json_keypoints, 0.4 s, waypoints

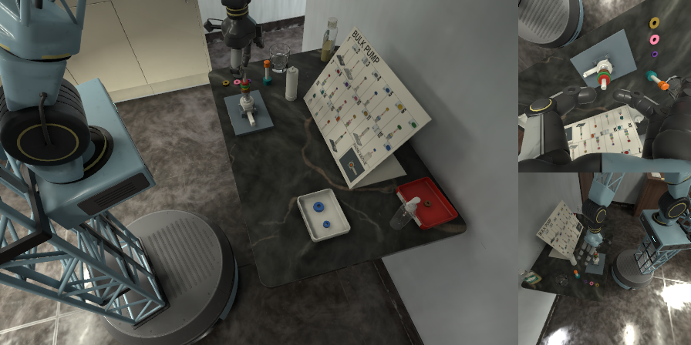R 570 153 942, 0 0 -100, 72 69 0, 26, tips 0 -26 158, 30 125 156, 0 24 160, -30 123 159. Camera 202 -561 1551, 27 48 -83, 84 -54 -4
{"arm": {"points": [570.2, 153.1, 1062.0, 553.5, 136.8, 942.1, 586.6, 168.5, 941.9], "thumb": [0.0, -25.7, 157.8], "index": [30.3, 125.1, 156.5], "middle": [0.0, 23.5, 160.1], "ring": [-30.3, 122.9, 158.7]}}

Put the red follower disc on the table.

{"arm": {"points": [570.5, 152.5, 1033.0, 553.8, 136.2, 913.1, 586.8, 167.8, 912.9], "thumb": [0.0, -25.6, 157.9], "index": [30.3, 125.1, 156.4], "middle": [0.0, 23.0, 160.0], "ring": [-30.3, 125.3, 156.3]}}
